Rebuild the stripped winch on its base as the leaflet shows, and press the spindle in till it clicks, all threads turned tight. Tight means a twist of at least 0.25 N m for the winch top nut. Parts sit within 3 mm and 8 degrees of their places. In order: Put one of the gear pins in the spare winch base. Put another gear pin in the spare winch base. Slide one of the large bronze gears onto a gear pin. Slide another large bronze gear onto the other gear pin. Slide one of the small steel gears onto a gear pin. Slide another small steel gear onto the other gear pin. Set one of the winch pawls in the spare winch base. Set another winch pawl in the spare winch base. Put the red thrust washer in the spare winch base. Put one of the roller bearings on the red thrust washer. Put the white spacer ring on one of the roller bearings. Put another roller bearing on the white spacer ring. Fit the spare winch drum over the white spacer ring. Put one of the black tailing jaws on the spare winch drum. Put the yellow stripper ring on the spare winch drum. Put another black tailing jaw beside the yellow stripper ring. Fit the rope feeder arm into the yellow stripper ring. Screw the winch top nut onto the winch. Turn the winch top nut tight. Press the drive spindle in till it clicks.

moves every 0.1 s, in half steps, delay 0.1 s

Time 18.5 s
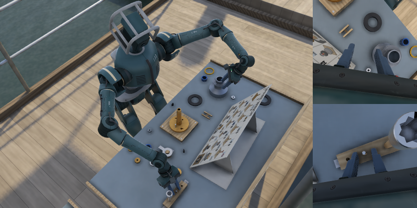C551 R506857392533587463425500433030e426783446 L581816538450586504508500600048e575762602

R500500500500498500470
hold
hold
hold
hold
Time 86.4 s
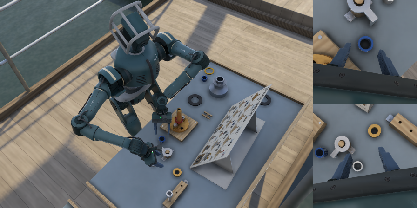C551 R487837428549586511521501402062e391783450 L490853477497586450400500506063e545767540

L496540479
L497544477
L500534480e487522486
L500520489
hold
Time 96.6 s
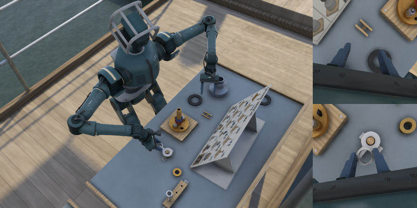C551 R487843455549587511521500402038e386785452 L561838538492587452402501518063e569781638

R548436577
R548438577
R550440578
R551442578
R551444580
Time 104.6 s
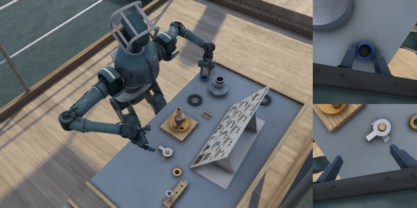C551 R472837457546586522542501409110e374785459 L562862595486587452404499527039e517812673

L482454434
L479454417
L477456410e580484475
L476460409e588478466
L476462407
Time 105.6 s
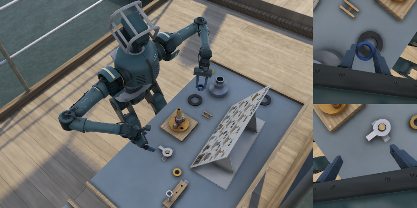C551 R472837457546586522542501409110e374785459 L551839552486587453404500527039e559791652

L458458419
L451456421
L445456425
L441454429
L438454432
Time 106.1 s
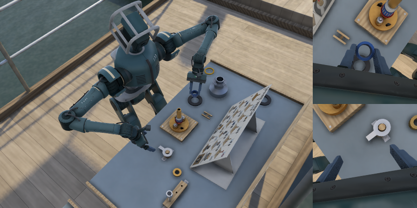C551 R472837457545586522542501409110e374785459 L539827530487587453404500527039e573771624

L436458431e496436398
L437464428e486440396
L442474421e480452394
L449486420e476466398
L462498432
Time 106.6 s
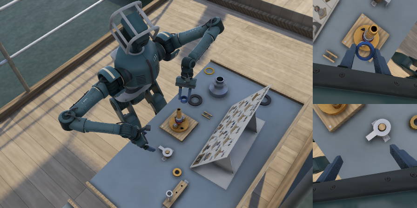C551 R472837457546586522542501409110e374785459 L522817510487587453404500527039e571755595

L476504449
L489504474
L499502493
hold
hold
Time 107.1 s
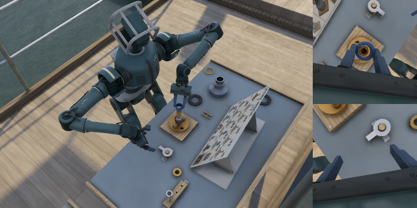C551 R472837457546586522542501409110e374785459 L516817498487587452404500527039e568752581

hold
hold
hold
L501500503
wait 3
L498508499
L498518499
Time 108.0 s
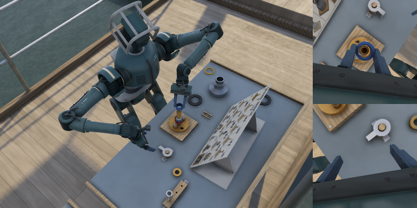C551 R472837457546586522542501409110e374785459 L516817498487587452404500527039e568753582

L498524499499500502500
L498526499
L500538500
L500552500
L500556500
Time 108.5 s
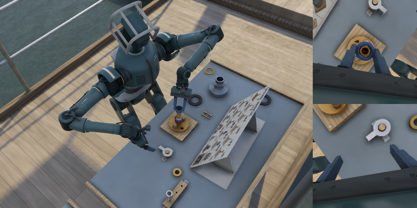C551 R472837457546586522542501409110e374785459 L516824498486587452404500527039e569756579

L500552500e502518481
L500538500
L500524500
L501512503
hold
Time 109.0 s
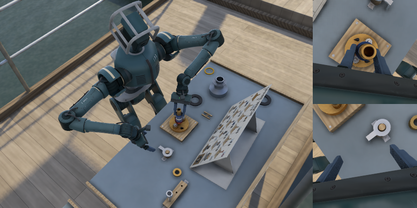C551 R472837457546586522542501409110e374785459 L516836498486587452404500527039e570761575

L500500500
hold
L500500500500500500511
hold
hold
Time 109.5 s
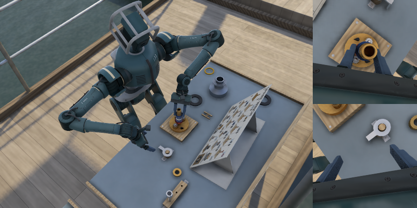C551 R472837457546586522542501409110e374785459 L516837498486587452404500527045e570761575

hold
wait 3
L502484510
L507468520
L514464528501498498500
L524470536500496500524
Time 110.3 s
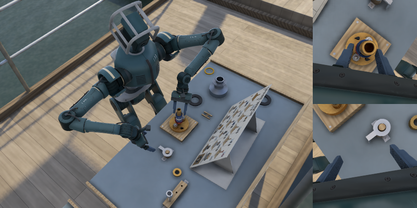C551 R472837457546586522542501409110e374785459 L516833500487587452404500527050e570759579

L541478552500496500500e515496582
L559484566500496500500e516506605
L565488571500494500500e514524615
L567492572500494500500e508534623
L569496573500494500500e497542625
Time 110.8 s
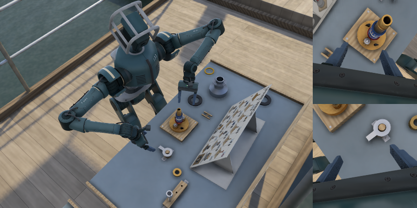C551 R472837457546586522542501409110e374785459 L529827515489586451403500523074e574760602

L569498573500494500500e487548623
L568500575503496499500
L571500574503496497500
L573498574503494497500
L575498575503494497500
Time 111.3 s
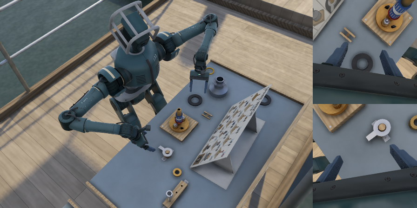C551 R472837457546586522542501409110e374785459 L547827536491587451402501518074e570775635

L577498574503492499500
L575498573500492500500
L575500573501492498500
L577502574501492498500e456554538
L576502571503494499500e465548526
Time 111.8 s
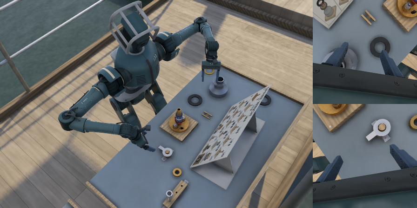C551 R472837457546586522542501409110e374785459 L567826556495587451401501512074e556793655

L571504567502494501500
L558510553500494500500
L542514535501496498500
L522510516
L507502503
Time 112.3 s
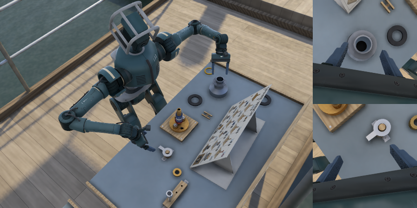C551 R472837457546586522542501409110e374785459 L583829572497587450400501507074e549802660

hold
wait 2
L500500500
L500506496
L498520488498498504500
L496530483
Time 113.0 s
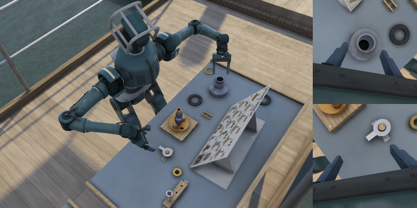C551 R472837457546586522542501409110e374785459 L584829572498587451400501507074e549802660

L496536479497500501500
L496536479
L498528484
L498516490
hold
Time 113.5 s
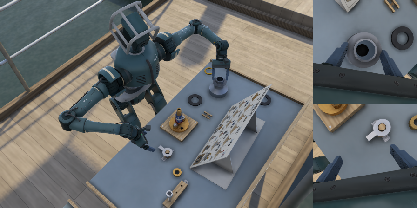C551 R472837457546586522542501409110e374785459 L583838567497586450400500506074e550800660

hold
L500500500500500500468
hold
hold
hold
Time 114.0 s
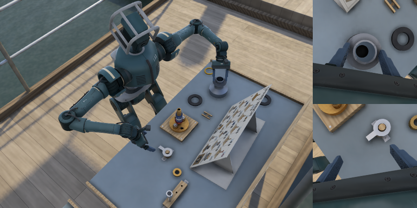C551 R472837457546586522542501409110e374785459 L583839567497586450400500506062e550800660

hold
hold
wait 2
L498480499
L493456495
L476430479
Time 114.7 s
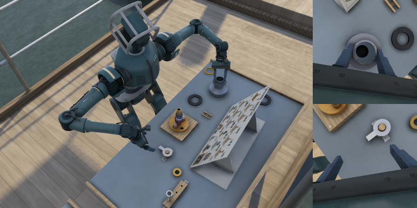C551 R472837457545586522542501409110e374785459 L583838567496587450400499506051e551799659

L458418467
L445422455
L439432448500500500500
L433440443
L431444442
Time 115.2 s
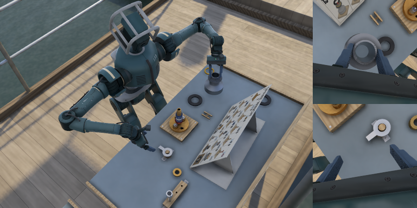C551 R472837457545586522542501409110e374785459 L572819557496587450400499506051e558792654

L431448442
L431450442e532428446
L429452442
L429452442
L428454439
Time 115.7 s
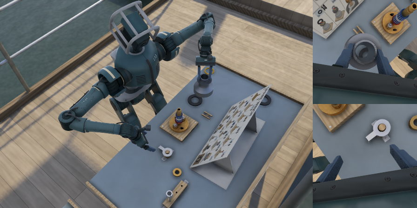C551 R472837457546586522542501409110e374785459 L553806541497587450400500506051e567774640

L429456437498498499500e505414417
L430458435e496414413
L430460433501500498500e488418410
L435464429e482428405
L434472424e475438405
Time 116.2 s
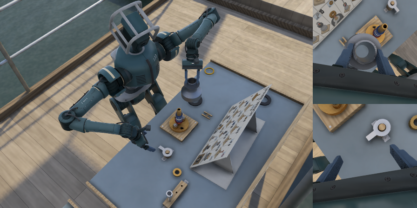C551 R472837457545586522542501409110e374785459 L533795523497587451400500506051e568751616

L438482421e471448405
L445492420e468458406
L461506427e474474419
L479520443
L494532469
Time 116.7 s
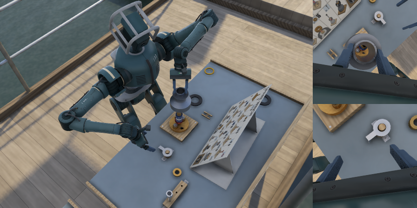C551 R472837457546586522542501409110e374785459 L517792502497587451400500506051e560738590

L501542492
L506550502
L506554502
L502550501
L501540503
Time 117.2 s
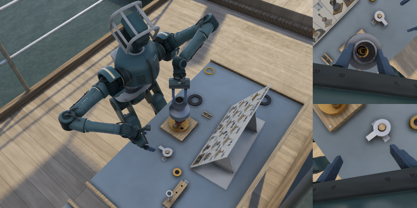C551 R472837457546586522542501409110e374785459 L516806498497587450400500506051e561741583

L500520504
hold
L500496500
L500496500
L500498500
L497506501e497496497
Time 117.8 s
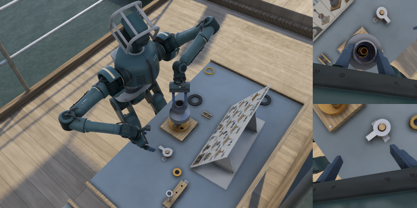C551 R472837457546586522542501409110e374785459 L516812498497587451400500506051e561743581

L494516499499500502500e497498492
L496518500
L499518502
L499528502
L499540502
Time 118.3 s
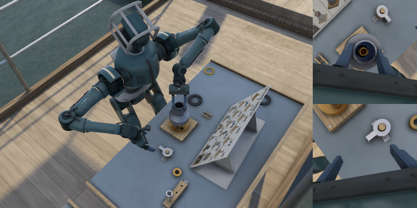C551 R472837457546586522542501409110e374785459 L516816498497587450400500506051e561743579

L499542502
L499538502500502500500
L499528502500508500500
L499520502500512500500e503510497
L501514503498512499500
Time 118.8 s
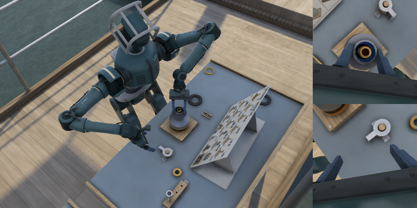C551 R472837457546586522542501409110e374785459 L515828498496587451400500508051e563748575

L501522503500512500500
L501530503504514500500
L500536504504514500500
hold
L502522505
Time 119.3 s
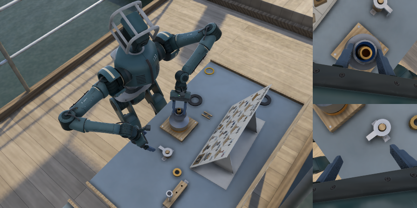C551 R472837457546586522542501409110e374785459 L515830497490586449402500521051e565750575

hold
hold
L503510503
L501504503506500501510
L501502503
hold
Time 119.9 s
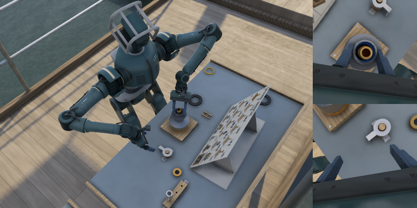C551 R472837457546586522542501409110e374785459 L515830497489586450402500522052e565751576

hold
hold
hold
R512494523500498500500 L502482510
R525488550500494500500 L507464520
R534480573500488500500 L515462530500498500500e502480546
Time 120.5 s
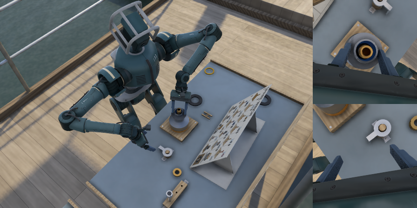C551 R473837459545586522543501410110e374784458 L515829498489587451402500522061e565750577

R540476591500486500500 L526472537500498500531
R539474597500486500500 L548486546500496500500
R536470600500486500500 L569498558500496500500
R533468601502486501500e564466477 L578506561500496500500
R530466602503484499500e571456482 L580512562500496500500
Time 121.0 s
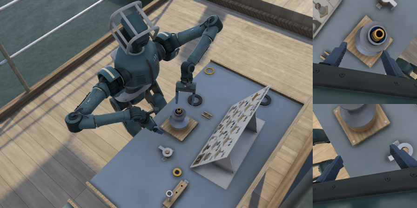C551 R482830482542587527554501416110e386779452 L526823510490586451402500519084e569751596

R528466599501484498500e575456486 L576518563503496499500
R527466601500486500500 L571520569503496497500e505566600
R539476597500486500500 L566518574e498584608
R554488593502484501500 L564516579501496498500e483590610
R569502584503484499500 L562516585501494498500
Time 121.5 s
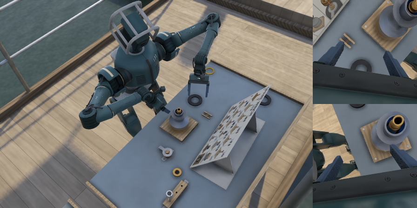C551 R491822509537587532565501424110e410767448 L546827528493587451401501516092e572768625

R575516573501486498500 L556516589501492498500
R583528561501486498500 L545514593500494500500
R589534551500486500500 L541514593500494500500
R592542545500486500500 L539518593500494500500
R589550542501486498500e595534538 L537522587500494500500e417578556
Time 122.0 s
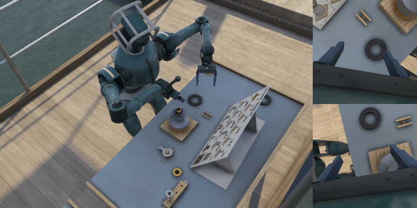C551 R512827528532587537575501433110e445765454 L560832553496587451401501510092e557793654

R582558542501486498500 L528524562e439556535
R575564543501486498500 L518522534503496499500e469526517
R567572542501486498500 L509516515e485512509
R556576541498486499500 Le497502503
R542568535498488499500 L502500501500500500500
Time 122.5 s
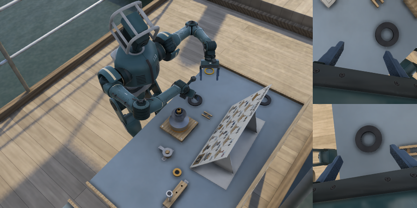C551 R534843541526587542583502444110e469777465 L566838568498587451400501507092e543806663

R527556524501492498500
R511532509501496498500 L501498498
hold
hold
R501500498
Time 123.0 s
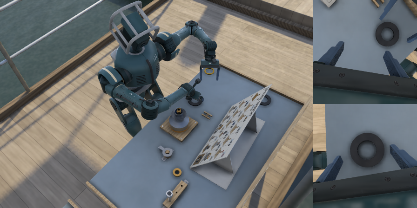C551 R540854547524587544587501450110e476786472 L566837568498587451400501507092e543805664

R503504499
R507522505
R512540512498500499500
R513542514
R511534515
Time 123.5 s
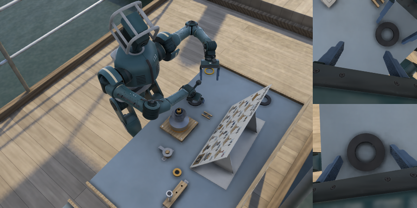C551 R542860548524587543587501450110e478789474 L566837568498587451400501507092e543805663

R505520509
R501506503
hold
R500500500500500500476
hold
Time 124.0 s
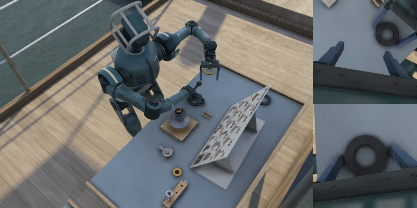C551 R543863550524587543587501450110e479792476 L566837568498587451400501507092e543805664

hold
hold
hold
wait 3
R496480494
R493458486
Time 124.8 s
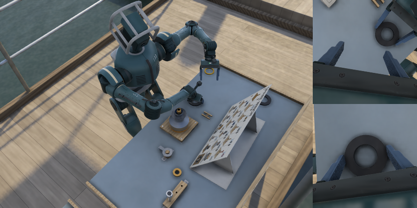C551 R543863550524587543587501450094e479792476 L566837568498587451400501507092e543805663

R484436467
R471422451
R465416439
R464418437
R465420435
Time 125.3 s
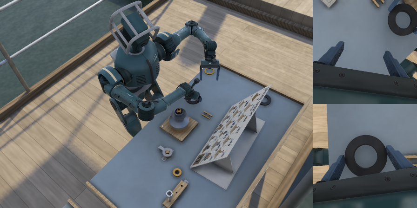C551 R537846540525587543587500450094e470782466 L566837568498587451400501507092e543805664

R464420432
R462420432
R462422432e432468467
R461426429e430472470
R460432426e430478475
